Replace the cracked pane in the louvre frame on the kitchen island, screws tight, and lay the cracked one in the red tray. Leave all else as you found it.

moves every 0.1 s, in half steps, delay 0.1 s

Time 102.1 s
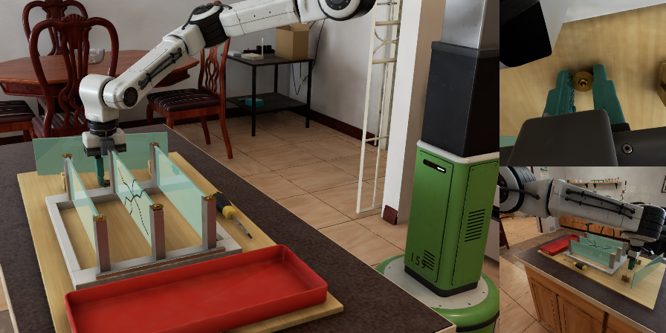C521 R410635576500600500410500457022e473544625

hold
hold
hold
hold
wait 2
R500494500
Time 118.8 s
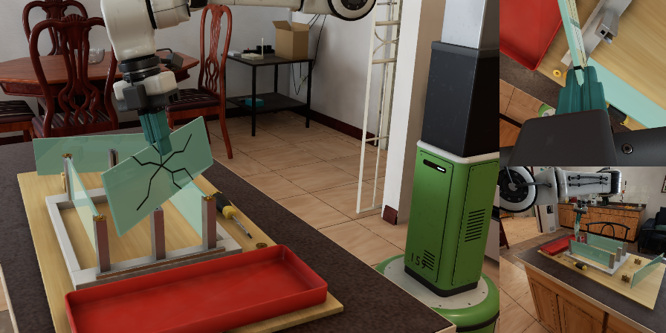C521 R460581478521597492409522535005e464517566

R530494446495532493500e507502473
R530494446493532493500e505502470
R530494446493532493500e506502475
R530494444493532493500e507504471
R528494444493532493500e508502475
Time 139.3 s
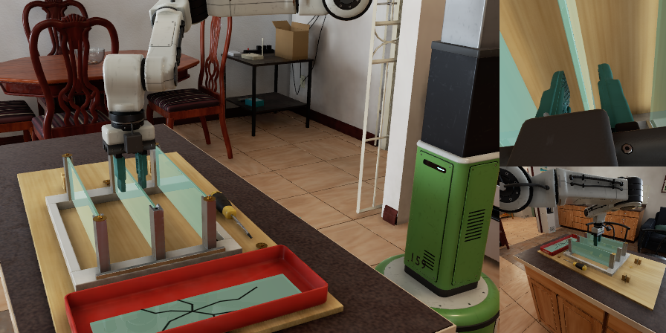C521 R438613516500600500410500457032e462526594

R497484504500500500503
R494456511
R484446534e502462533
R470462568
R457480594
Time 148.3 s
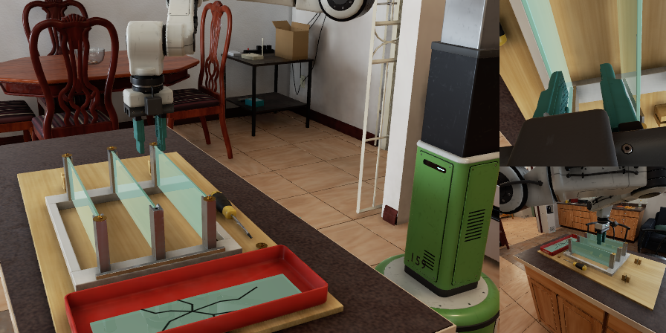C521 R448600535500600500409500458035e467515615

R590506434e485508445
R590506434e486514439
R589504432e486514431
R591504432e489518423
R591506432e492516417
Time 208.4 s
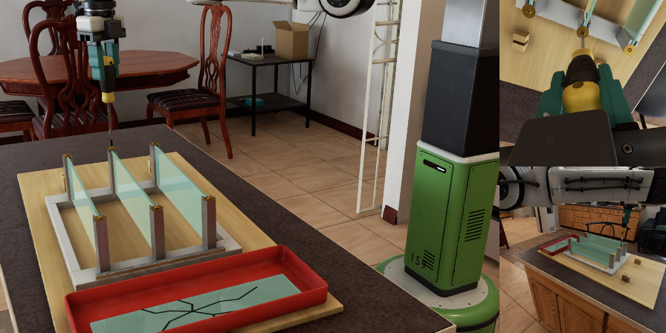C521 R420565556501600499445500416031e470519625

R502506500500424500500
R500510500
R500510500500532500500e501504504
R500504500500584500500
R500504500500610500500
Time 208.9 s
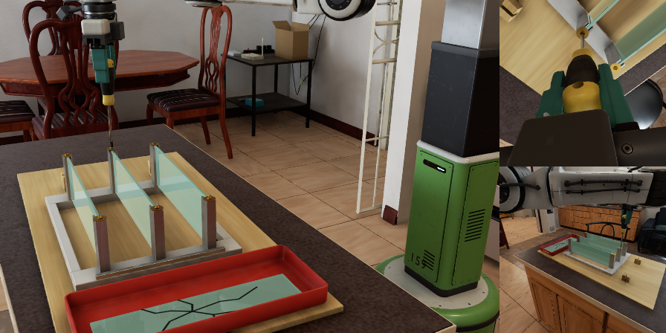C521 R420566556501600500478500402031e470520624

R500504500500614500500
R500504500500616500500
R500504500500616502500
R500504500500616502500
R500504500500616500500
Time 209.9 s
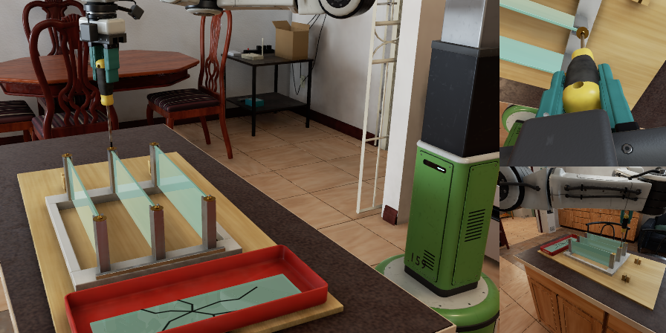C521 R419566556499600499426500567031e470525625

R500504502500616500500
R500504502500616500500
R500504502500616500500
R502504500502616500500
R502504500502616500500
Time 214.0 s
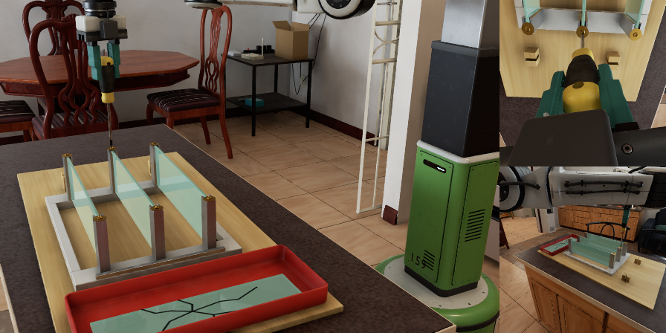C521 R420565556501600499429500429031e470521625

R502500500500384500500
R500500500500390500500
R500506500500424500500
R500512500
R502510500500532500500
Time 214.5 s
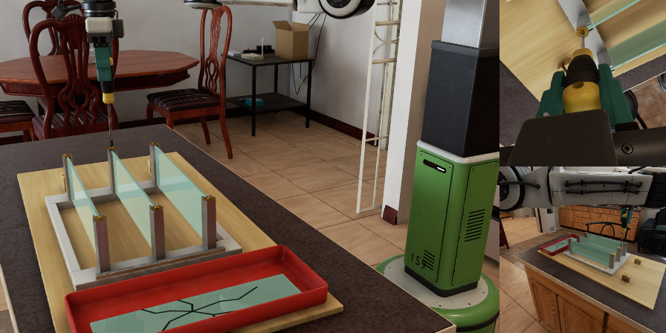C521 R420565556501600501515500401031e470521624

R502504500500584500500
R500504500500610500500
R500504500500616500500
R500504500500618500500
R500504500500618500500
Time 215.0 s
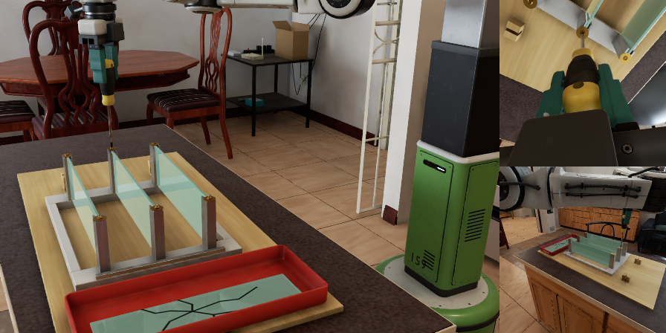C521 R420566556501600500451500413031e470524624

R500504500500616500500
R500504500500616502500
R500504500500618502500
R500504500500618502500
R500504500500618500500
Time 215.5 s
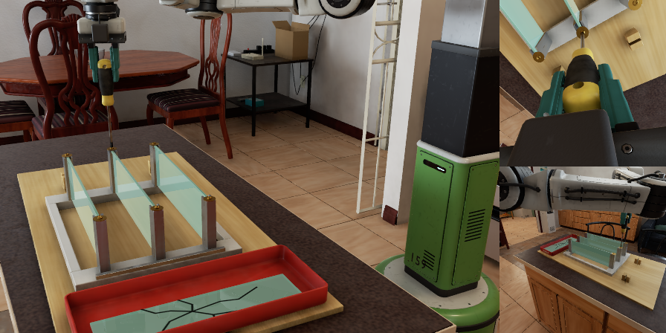C521 R420566556500600499401500488031e470527624

R500504500500618500500
R498504500500618500500
R500504500500616502500
R500504500500616502500
R500504502500618502500
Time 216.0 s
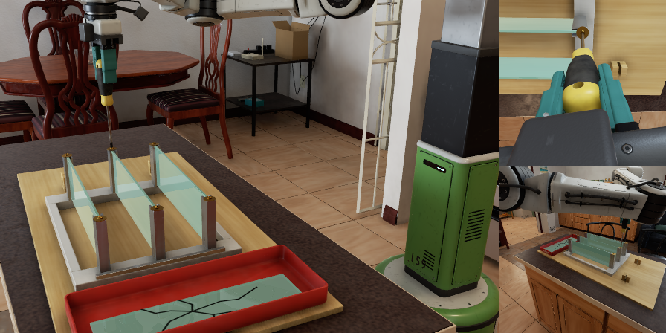C521 R420566556499600499449500586031e470531623

R498504502500618500500e502406523
R500504502500618500500e505338527
R499504504500622502500
R502504502502620500500
R500504500502616498500e499494496
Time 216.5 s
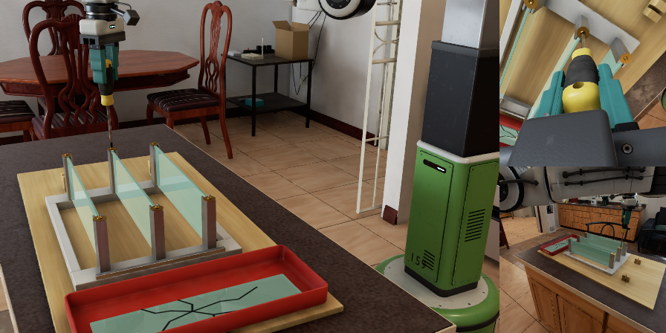C521 R420567556498600500549501587031e471513626

R502504502500608500500
R502504502500570500500
hold
R500504502502506498500
hold
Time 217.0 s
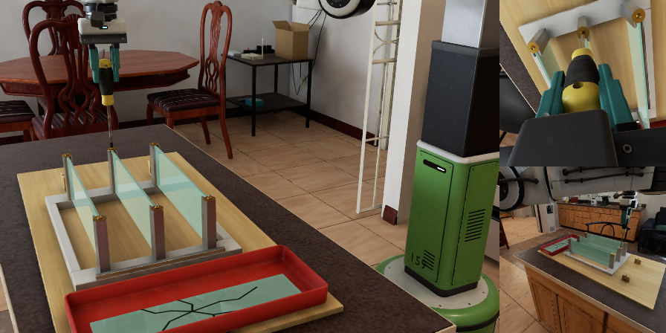C521 R420567556499600501595501533031e471512625

hold
R502496502500484500500
R502488502500464500500e500494500
R500488500502432500500e500492498
R500492500502404500500e498502498
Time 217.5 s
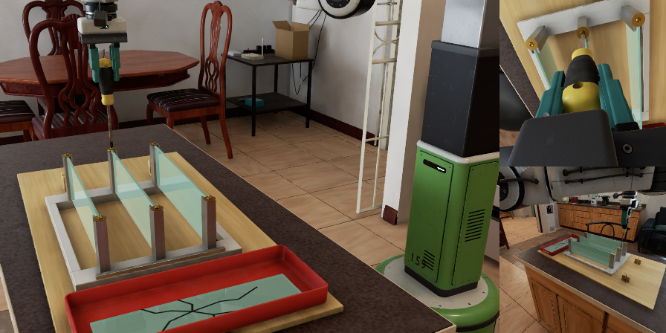C521 R420566556499600501590500543031e471512625

R500498500500388498500e500510502
R500498500500386498500
R500500500500386500500e500504500
R500500498500384500500
R500498500500384500500
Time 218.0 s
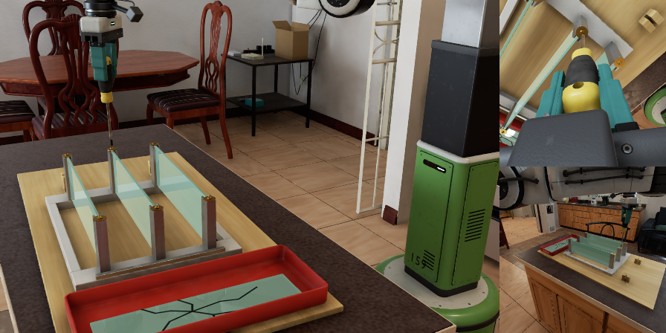C521 R419565556499600501516500599031e471513625

R500498500500386500500e500508502
R502500500500386500500
R502498500500384500500e500500500
R500500500500384500500
R500498500500386500500e498502498
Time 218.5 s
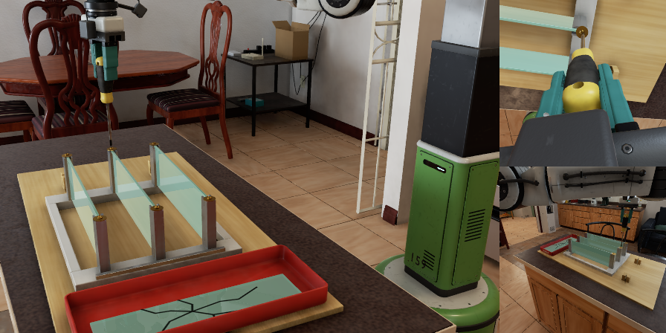C521 R420565556499600499422500563031e471515626

R502498498500386500500
R502500498500384500500
R500500500500384500500e498506498
R500498502500384500500
R502498500500386500500
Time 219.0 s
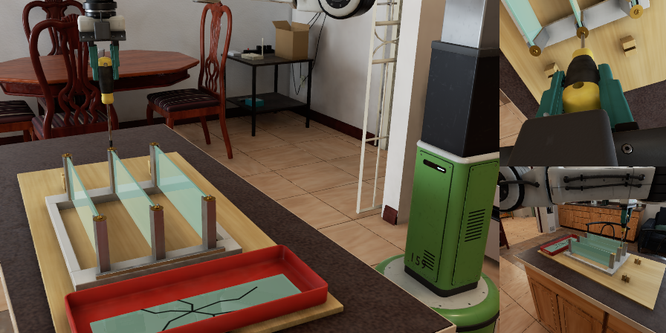C521 R420565556500600499407500464031e470517625

R502500500500386500500
R500498500500384500500
R500498502500384500500
R500500500500386500500
R500500500500392500500
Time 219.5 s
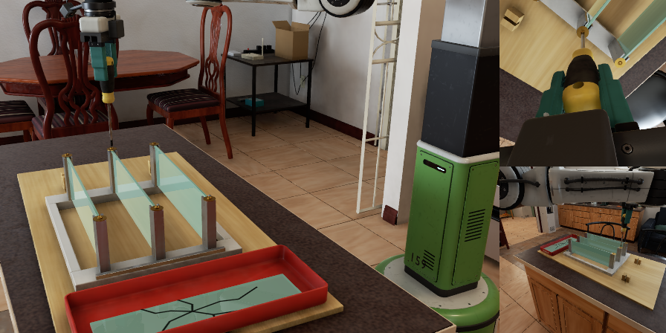C521 R420565556502600500474500403031e470520624

R502506500500424500500
R502512500
R500510500500532500500
R500504500500584500500
R500504500500610500500e501474508
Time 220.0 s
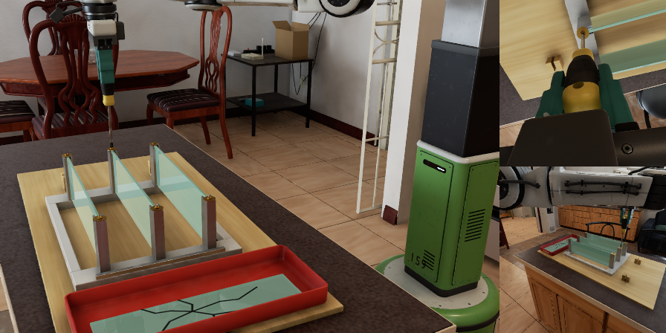C521 R420567556501600501528500404031e470522624

R500504500500616500500
R500504500500616500500e501484504
R500504498500616500500
R500504500500618502500
R500504500500616502500
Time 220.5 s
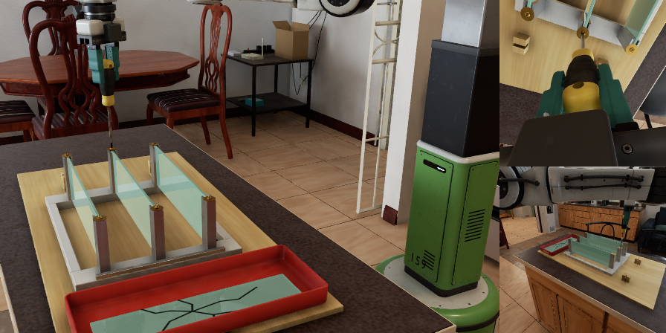C521 R420567556501600499434500425031e470518625

R500504500500616502500
R500504500500616502500
R498504500500616500500
R498504502500618500500
R500504502500618502500
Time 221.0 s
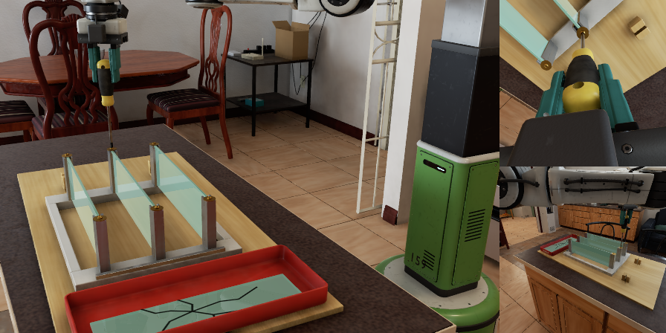C521 R420567556500600499402500520031e470521625

R500504502500616502500
R498504502500616500500
R500504502502616500500
R500504502502616500500
R500504502502616500500
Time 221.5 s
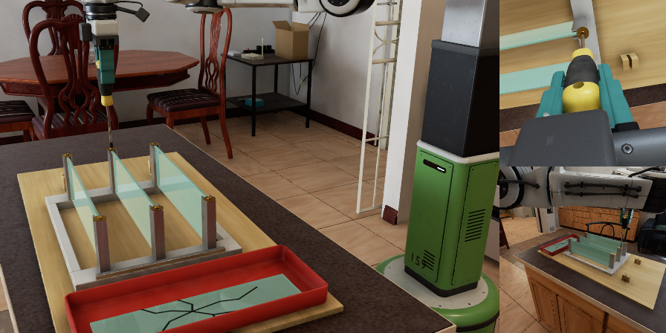C521 R419567556499600499459500591031e470524625

R500504502502618500500
R502504502502618500500
R502504502500616500500
R502504502500608500500
R500504500502570500500
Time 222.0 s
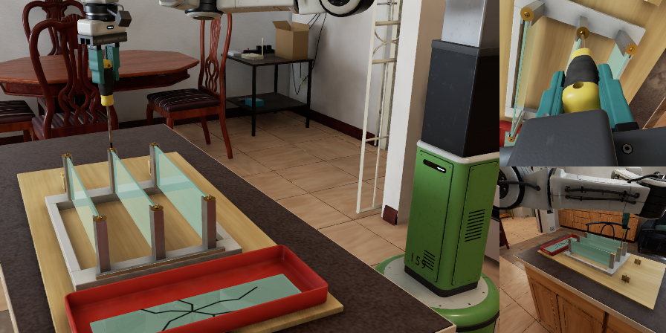C521 R419567556499600501566500575031e470528623

R500504500502528500500
hold
hold
R500496502500484500500e499490504
R500488502500464500500e499462508
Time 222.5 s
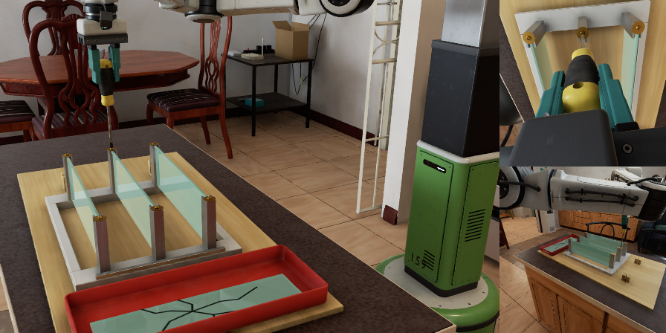C521 R419567556499600501586500551031e470529623

R500488502500432500500e500440512
R500490500502404500500e503458509
R502498500500388500500e501488504
R502500500500386500500
R500498500500386500500e500500502
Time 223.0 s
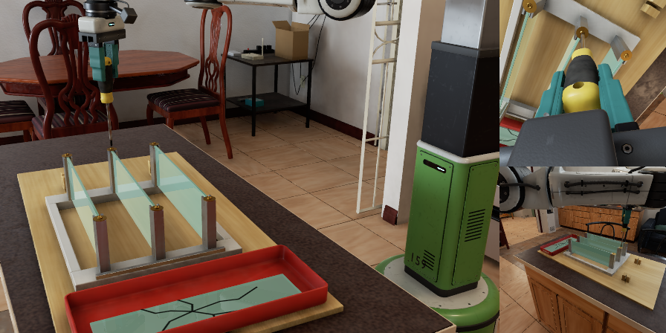C521 R419565556498600501536500593031e470521625

R500498500500386498500
R500498500500384498500e500500500
R500500500500384500500
R500500500500386502500e500498502
R502498500500386500500
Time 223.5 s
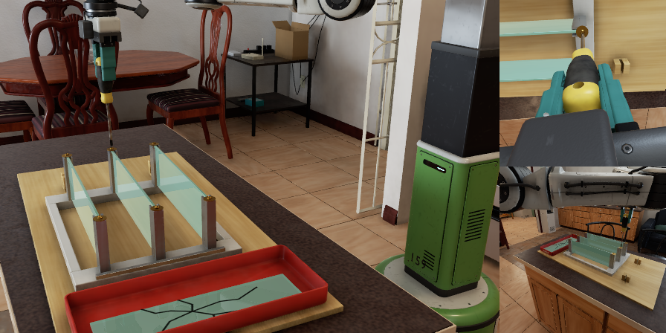C521 R419565556499600499437500578031e470521625

R502498500500384500500
R500498498500384500500e498498498
R500500500500386500500
R500498500500386500500
R502500500500384500500e500500500
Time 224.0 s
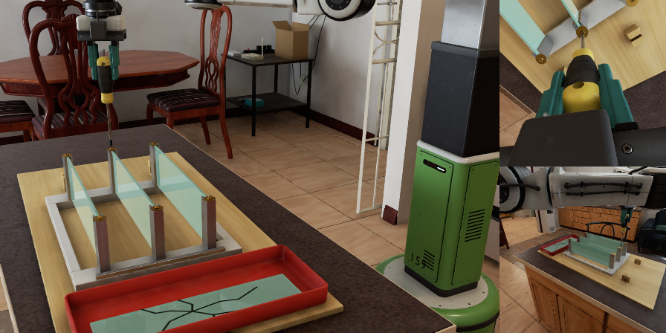C521 R419565556500600499400500495031e470521625

R502498500500384500500
R502498500500384500500
R500500500500386500500
R500500500500386500500
R500498500500384500500
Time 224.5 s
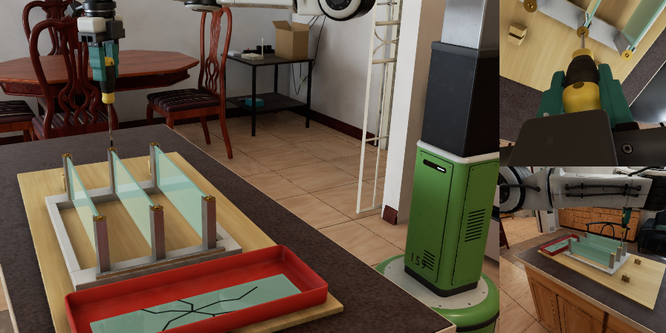C521 R420565556501600500464500407031e470523624

R500498500500384500500
R500500500500392500500
R502506500500424500500
R502512500
R500510502500532500500
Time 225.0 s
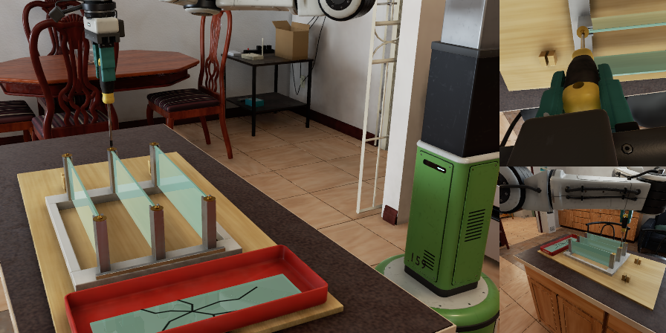C521 R420565556501600501550500413031e469525623

R500504500500584500500
R500502500500610500500
R500504500500616500500
R500502500500618500500
R500502500500616500500
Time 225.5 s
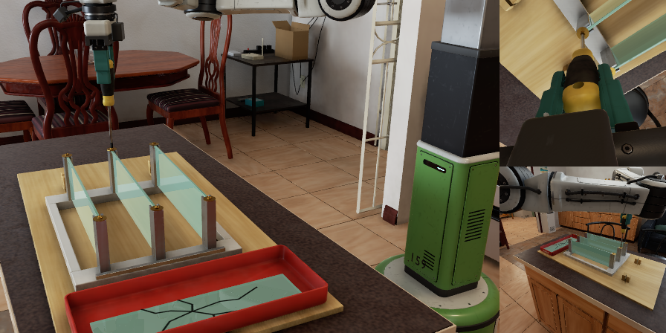C521 R420567556502600500490500400031e469528623

R500502500500616502500
R500502500500618502500
R500502500500618500500
R500502500500616500500
R500502500500616500500
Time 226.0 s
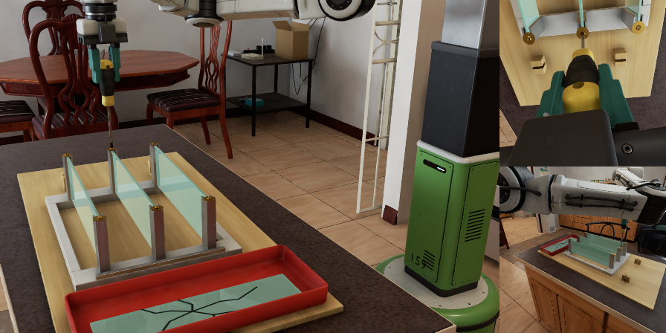C521 R420567556501600499414500450031e470532623

R500502500502618500500
R500502500502618500500
R500502502500616500500
R500502502500616500500e504382535
R500502500502616500500e507342540
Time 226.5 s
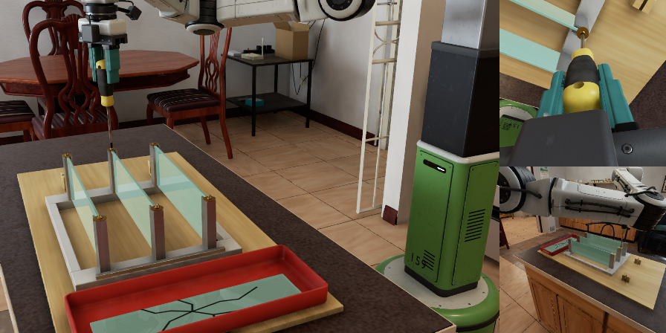C521 R420567556499600499419500558031e470537621

R501502506500626500500
R501502504500622500500e502468502
R500502500502616498500
R502502500502616498500
R502502500500614498500e499494496
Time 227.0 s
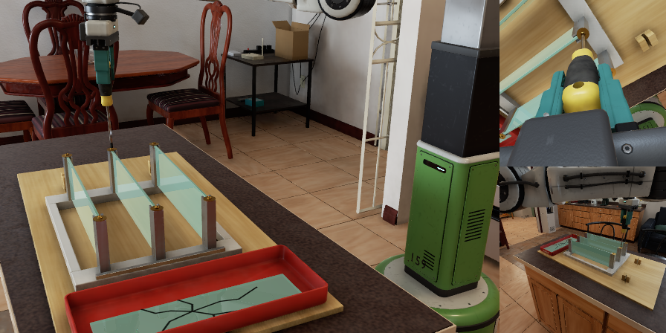C521 R419567556498600500510500599031e471516626

R502502502500606500500
R502502500500570498500
hold
hold
R502502500500500500500
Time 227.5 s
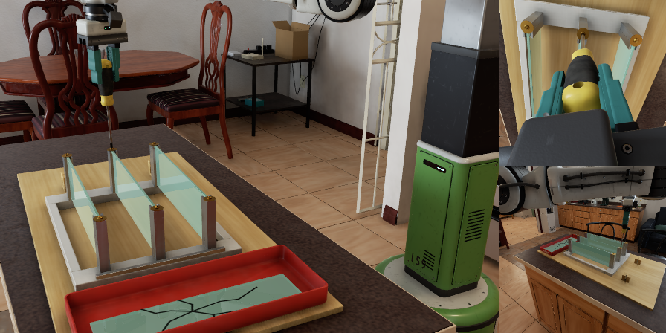C521 R419567556499600501574500568031e470515625

hold
hold
R502496500500484498500
R502490500500464498500
R502488500500434498500e500494500
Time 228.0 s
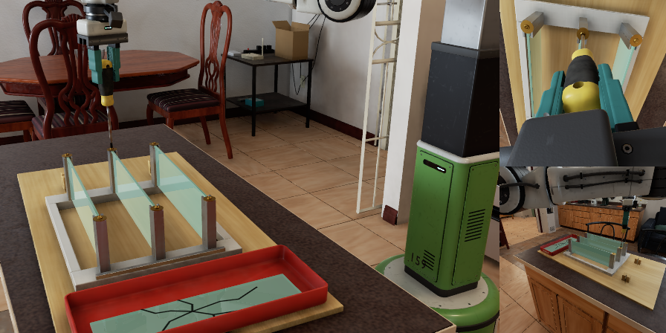C521 R419567556498600501573500568031e470515625

R500492500500408500500e500496500
R498498500500396500500e500502500
R500500500500394500500
R500496498500394500500
R502498498500394500500e500506502
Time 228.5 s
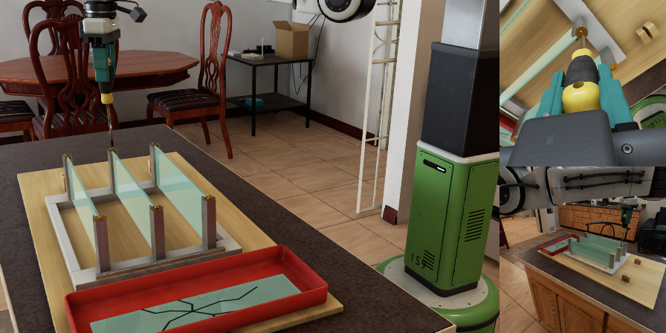C521 R419566556499600501510500599031e471516626

R500500500500394500500
R500500500500394500500e500500500
R500502500500394500500
R500496500500394500500
R502496500500392500500e500500500
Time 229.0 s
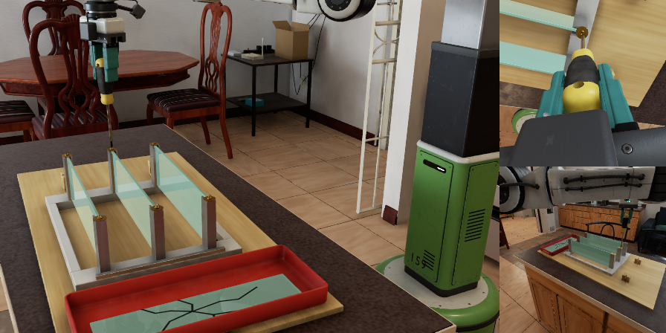C521 R419566556499600499418500557031e471517626

R502500500500392500500
R502500500500394500500
R500500500500394500500e498504498
R500498500500394500500
R500500500500400500500
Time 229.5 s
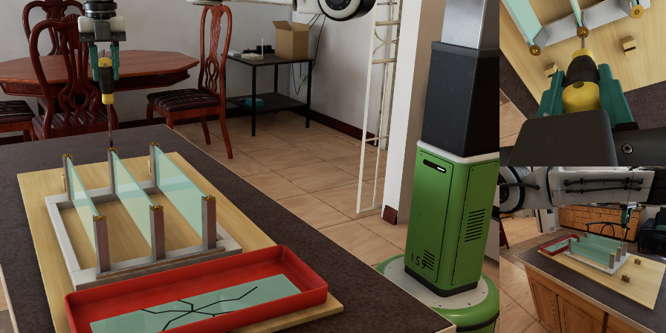C521 R420566556501600499407500464031e470519625

R502508500500436500500
R500512500500482500500
R500510500500538500500
R500506500502580502500
R500504500502602502500
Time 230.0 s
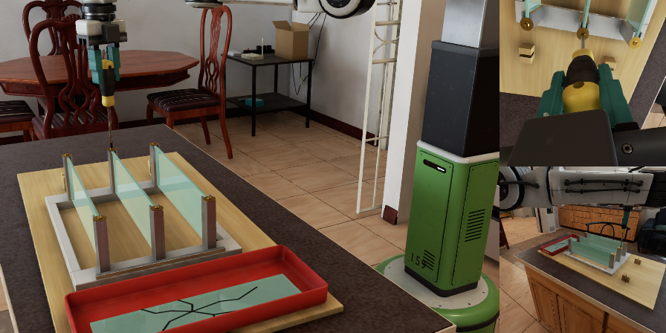C521 R420567556502600499430500429031e470521625

R500504502500606502500
R498504502500606500500
R500504502502606500500
R500504502502606500500
R500504502502606500500
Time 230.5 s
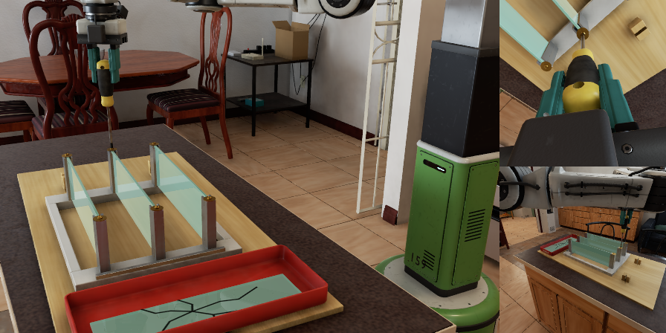C521 R420567556500600498402500519031e470523625

R500504502502606500500
R500504502502606500500
R502504502500606500500
R502504502500608500500
R500504502500608500500
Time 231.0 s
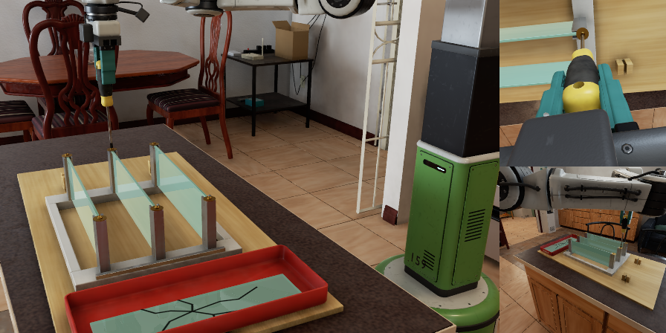C521 R419567556498600499450500586031e470526625

R500504500500606498500
R500504500500606498500
R502504500500600500500
R502504500500566500500
hold
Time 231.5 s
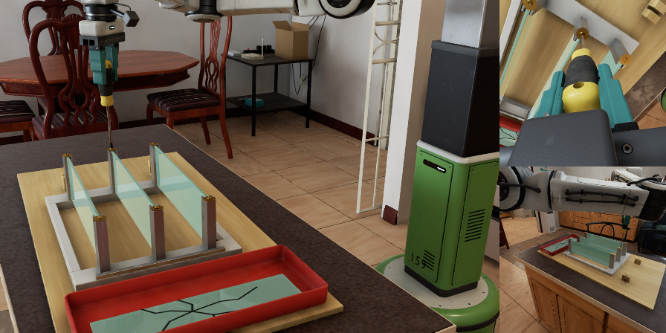C521 R419567556498600501547500588031e470529623

R500504500500514500490
R500504502500512500490
R500504502500512498490
hold
hold
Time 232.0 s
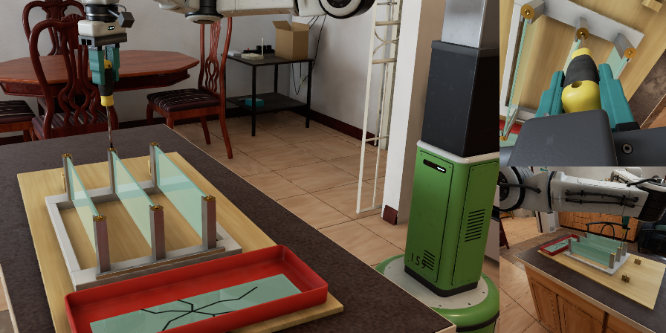C521 R419567556498600501554500584032e470529623

R502504502500510500500
hold
hold
R500504500
R500504500500508498500
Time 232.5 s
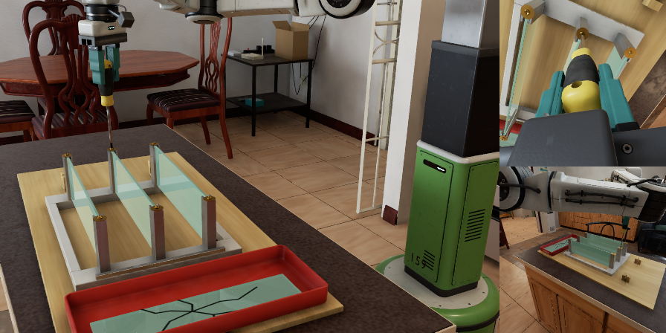C521 R420567556498600501554500584032e470530623

R500504500500494498500e500488502
R500502502500482500500e502472511
R502502502500486500500e502470511
R500498500e501468506
R500490500e500472502
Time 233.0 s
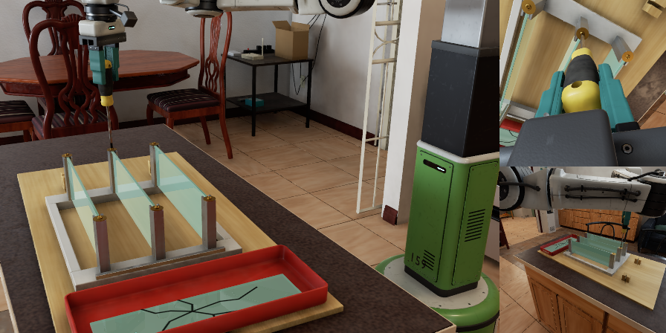C521 R419567556498600501546500589032e470525624

R500484500e500470502
R502484500
hold
R500498500
hold
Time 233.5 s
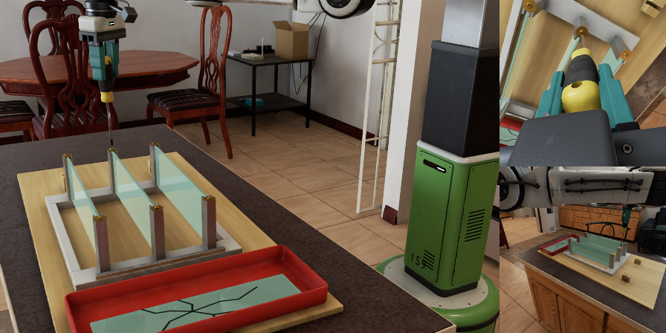C521 R420565556498600501546500589032e470520625

R502496500500498500508
R508482499500488502500
R518470499501476504500e506464511
R537480498503452509500e514454525
R551496497504432513500e521478540
R560506494502422514500e521504540
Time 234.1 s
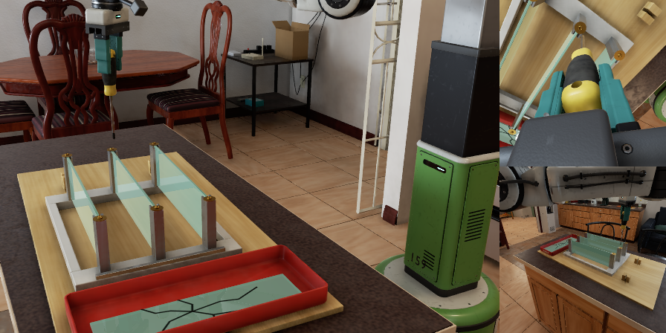C521 R423561556495600502528500596033e472514628

R560506492499420516500e525516545
R562506492497420516500e528520548
R563504490495422515500e529524546
R563506489492422513500e531530546
R563504489490420512500e532548540
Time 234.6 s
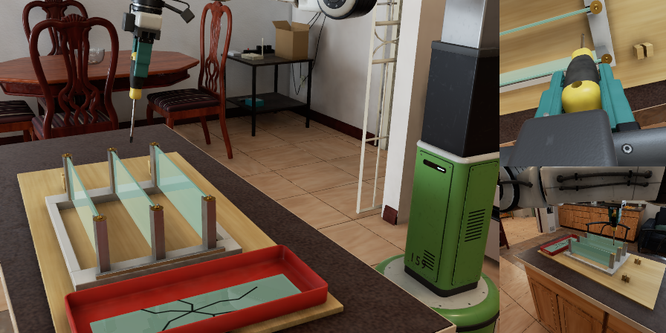C521 R440563554481598492457500590033e478518639

R565506489488420510500
R565506489488420510500
R567504489486420508500
R569506490485420506500
R569506490483420503500
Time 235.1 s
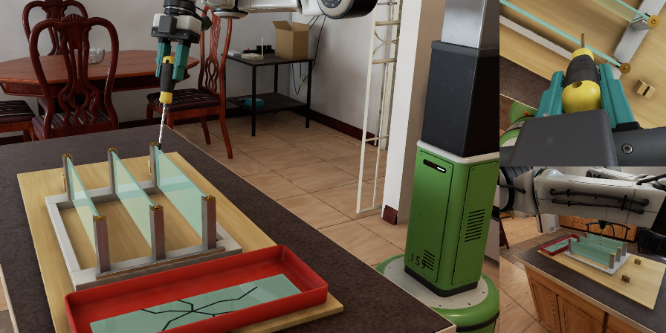C521 R457564551486594468408500539033e487530650

R568508491484420501500e524536512
R562514492484420497500e517532509
R554524495484426497500
R545546498490450496500
R537566498496474499500
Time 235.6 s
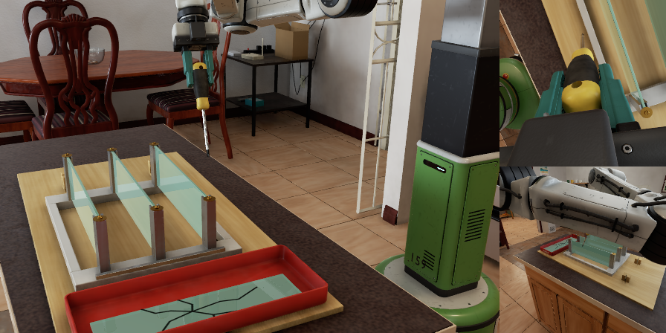C521 R473568549515588454405500469033e493541653

R520580499
R508588499
R502590500e529552499
R500588502e529546499
R500574502500500500500e525538496
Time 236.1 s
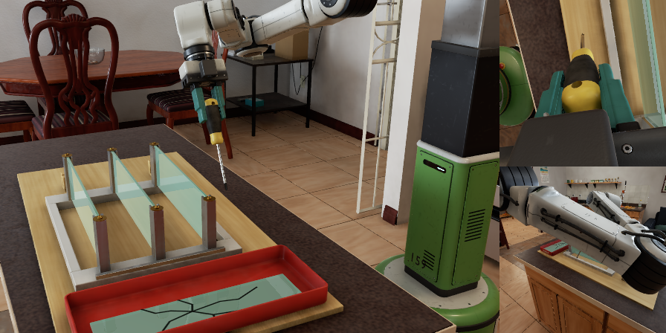C521 R478589548521587455409500458033e500556652

R499558504e521528497
R493544519504500503500
R484540536508500503500
R478544547513500506508
R477552549519500509508
